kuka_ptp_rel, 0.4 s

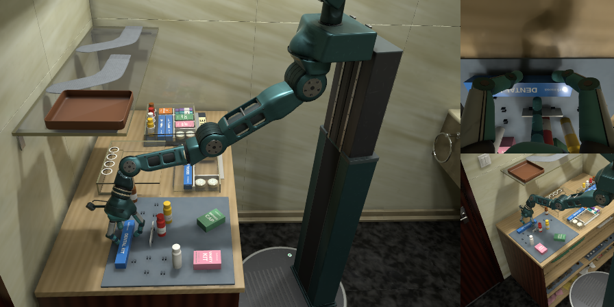R joints 0 52 30 34 -59 119, 673 53 36, 0 -1 -100, -66 -76 1, 58, tips 0 -37 153, 32 19 152, -32 19 153. Torso joints 661. Base. Camera 592 1033 1014, -22 -79 -57, -97 24 4

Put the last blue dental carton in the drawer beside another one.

PTP_REL {A1 0.00, A2 0.12, A3 -0.30, A4 0.05, A5 0.14, A6 -0.10}
GRIP(38.6)
SET_thumb({thumb_x 0.0, thumb_y 12.1, thumb_z 0.0})
SET_index({index_x -10.2, index_y -4.9, index_z 0.1})
SET_middle({middle_x 10.2, middle_y -5.9, middle_z 0.1})
